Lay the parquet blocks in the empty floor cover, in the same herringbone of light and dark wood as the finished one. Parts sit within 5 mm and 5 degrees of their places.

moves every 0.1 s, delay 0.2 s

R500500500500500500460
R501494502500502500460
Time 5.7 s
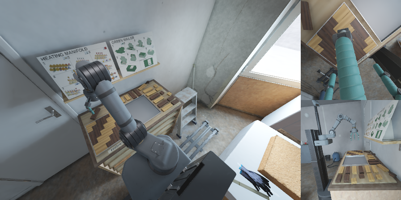C549 R409652362500600499578500563128e448553327

R502484504499505501460
R503481508498508502460
R505486512498512503460
R506492516498515504460
R507496517498517505467
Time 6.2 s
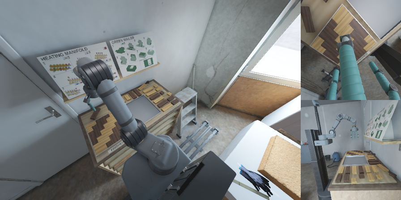C549 R410646365498600498583503555101e450552328

R507498518498518505500
R507499517498519505500
R507499517499519506500
R507499517499518506500
R507499517499518506500
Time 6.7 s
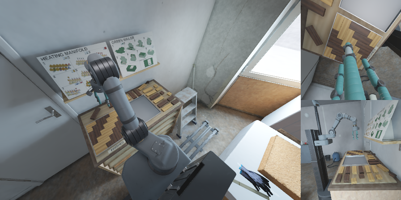C549 R414645374489599496596512525063e456552333

R507499517500518505500
R507499517501519505500
R507499517501519505500
R507498517501518506500
R507498517502518506500
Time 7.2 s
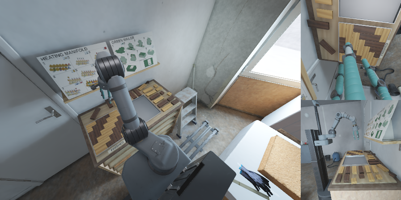C549 R417644383478598501597522491063e461550335

R507499517502518505500
R506499516502518505500
R506499516502518505500
R506499516503519504500
R506498516504519504500
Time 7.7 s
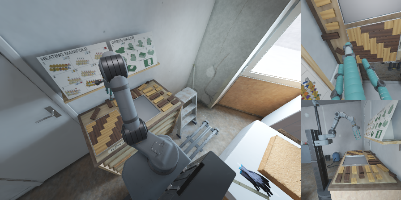C549 R420644392470595513586532460063e465549334

R506498516504518504500
R506499516504518504500
R506499515504517504500
R505499513503515503500
R503499510503512502500
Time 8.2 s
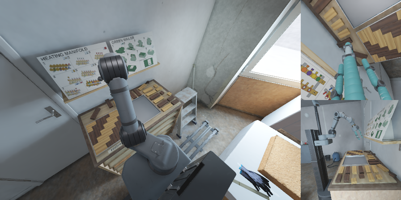C549 R423643401470591529565541436063e466549331

R502500507502507501500
R501500502501503500500
hold
R500500500
hold
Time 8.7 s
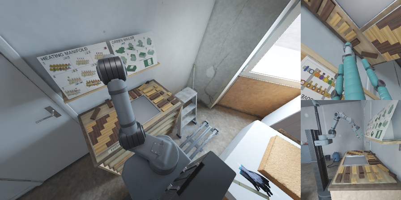C549 R425643405473589536553545428063e465549330

R500502500
R500505500e500505499
R500510500e500511499
R500514500e500516499
R500519500e500519500
R500524500e500522501
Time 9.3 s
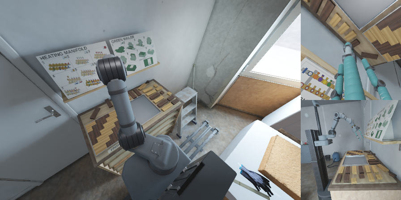C549 R425643405473589536553545428063e465550330

R500527500e499524502
R500526500e499523501
R500522500e500521500
R500520500e500521500
R500521500e500521500
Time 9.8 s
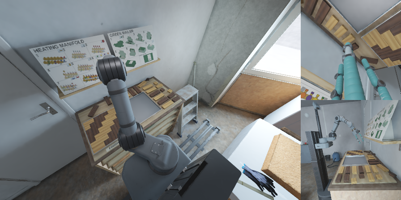C549 R425644405473589536553545428063e464551330

R500520500e500521500
R500521500e500521500
R500521500e500521500
R500521500e500521500
R500521500e500521500
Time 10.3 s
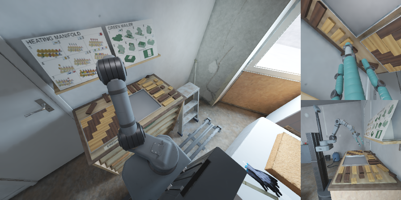C549 R425644405473589536553545429063e464550330

R500520500e500521499
R500520500e500521499
R500521500e500521500
R500521500e500521500
R500522500e500521500
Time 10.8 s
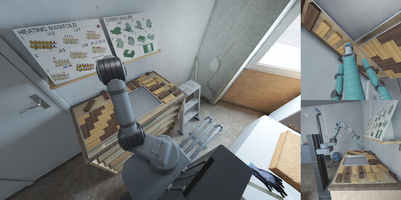C549 R425644405473589536553545429063e464550330

R500520500e500521500
R500521500e500521500
R500521500e500521500
R500521500e500521500
R500519500e501520499
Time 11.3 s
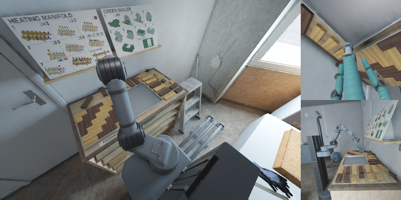C549 R425644405473589536553545429063e464550330

R500515500e501520498
R500511500e501515498
R500506500e501508499
Re500502500
hold
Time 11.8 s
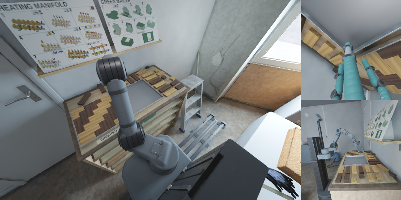C549 R425643405473589536553545428063e465550329

hold
hold
R497500503
R493500507
R488501513
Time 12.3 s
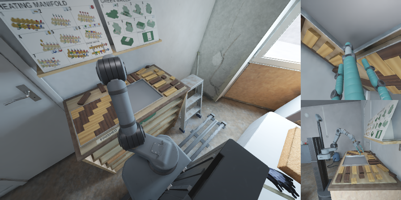C549 R425643405473589536553545429063e465549330

R484501518
R479500524
R475500528
R472501531
R470502533
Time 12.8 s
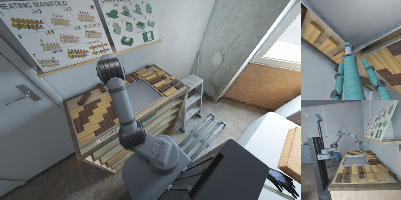C549 R419643411473589536553545428063e461554337

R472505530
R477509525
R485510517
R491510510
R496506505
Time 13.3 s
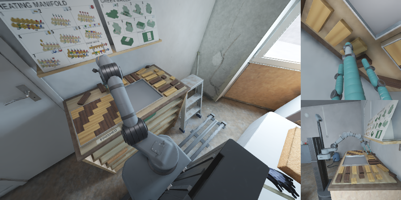C549 R404645428474590536554544428063e452568351

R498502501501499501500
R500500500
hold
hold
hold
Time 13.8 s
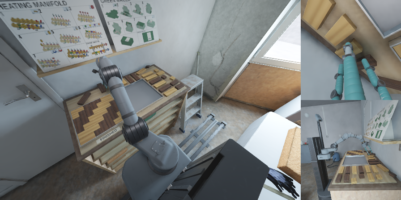C549 R401648430473589536554545429063e451571354

R494504515505499504460
R488508528509497508460
R488510527507498506460
R491509518504499502460
R494507507501500501460
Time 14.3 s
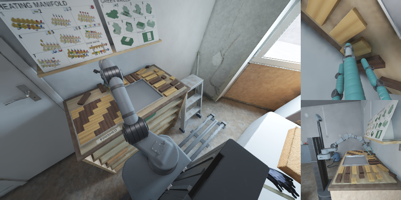C549 R398650438466584542552554434056e452573356

R499508501500500500464
R500509496
R500507491498500499500
R502505484497500497500
R502503478496500496500
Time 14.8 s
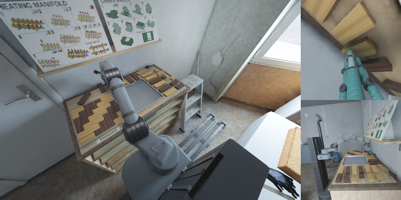C549 R396652440465583543552556435017e450577359

R502503475495500496500
R502503475495500496500
R502503479496500497500
R502502483497500498500
R501499490
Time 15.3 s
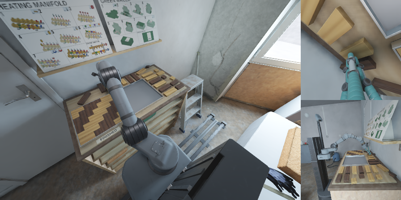C549 R397653428470588537555548432005e449572353

R501494496498501499540
R503488499499501499540
R506485499500501500540
R508490497500502500540
R510498496500503500540
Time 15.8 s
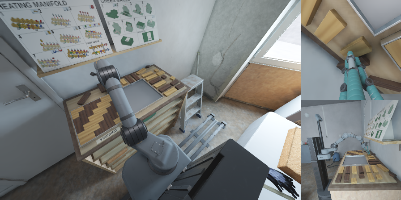C549 R398650425472589535555545430018e450569350

R506501498500502500533
hold
hold
R500501500
hold
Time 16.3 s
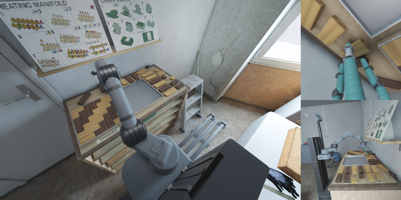C549 R401648424472589537553546428062e451566348

hold
R499504499
R498508498499499499500
R498512498
R499512500
R500509500
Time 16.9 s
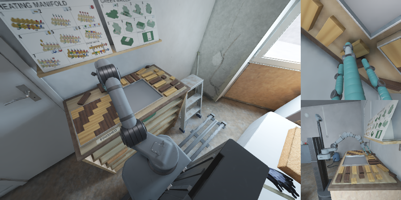C549 R401650423473589536553545428063e451567349

R500504500
hold
R500500500
R500500500500500500487
hold
hold
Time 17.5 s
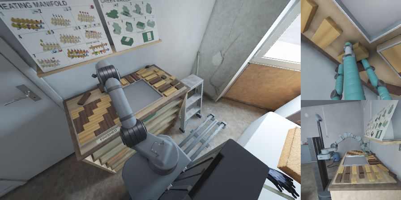C549 R401654423473590535554544428063e450568349

hold
hold
hold
R500497500501500500489
R500492500
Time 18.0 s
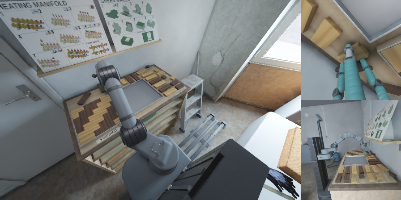C549 R401654423473590535554544428053e450568349

R500484500500501500500
R501475500
R503474499500505500500
R506478497500511500500
R508486495500515500500
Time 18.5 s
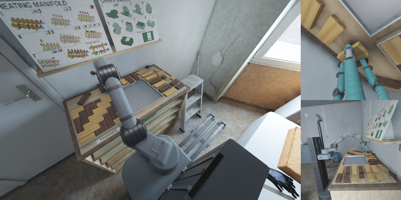C549 R401647423473589536553545428052e451566348

R509494495500517500500
R511499496500519500500
R511500495500519500500
R510500495500519500500
R510500495500519500500
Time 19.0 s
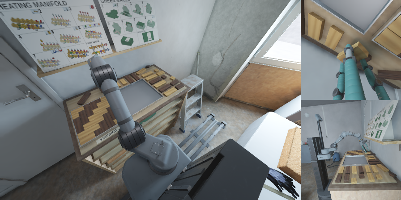C549 R405641421483589542532545416052e449563342

R510500496500519500500
R510500496500519500500
R510501496500519499500
R510501496500519499500
R509500496500519500500
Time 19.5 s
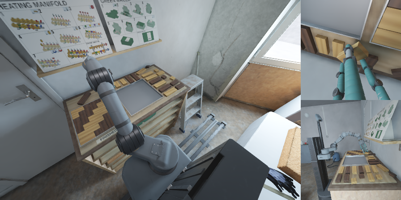C549 R411641419500589545497545411052e445565338

R510500496500519500500
R510500496500518500500
R511501496500518500500
R510500496500519500500
R510500496500519500500
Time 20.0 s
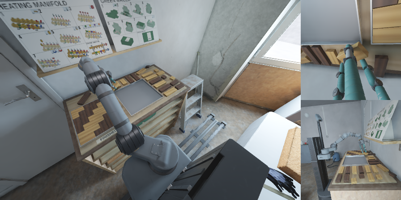C549 R417641417516589542467545417052e441569339

R510501497500519500500
R511501497500519500500
R510502497500517500500
R509506497500515500500
R507509498500512499500
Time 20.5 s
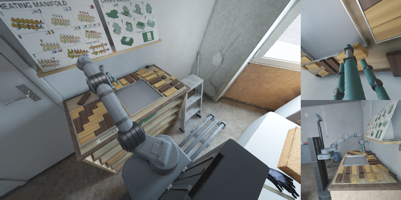C549 R422641415530589534440545434052e439575344

R505512499500508499500
R502510499499505500500
R501505499
hold
hold
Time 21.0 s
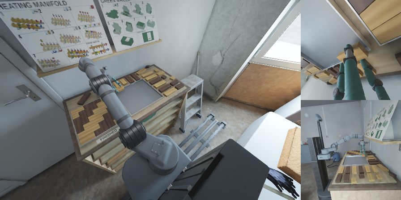C549 R425646414536589528430545445052e437580348

R500499500
hold
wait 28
R503503500
R505505500
R504507500
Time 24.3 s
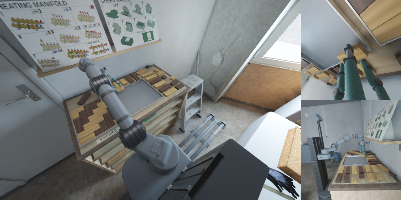C549 R425646414535589528430545444052e437580348

R500508499
R498507500
R497504500
R497502501
R499502500500500500510
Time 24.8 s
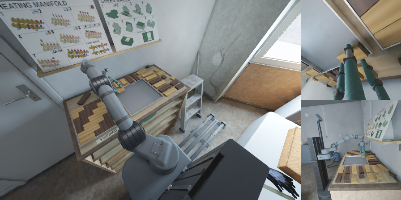C549 R426650414536589528430545444052e437581347

R500502500499500500509
hold
R500500500500500500500
hold
hold
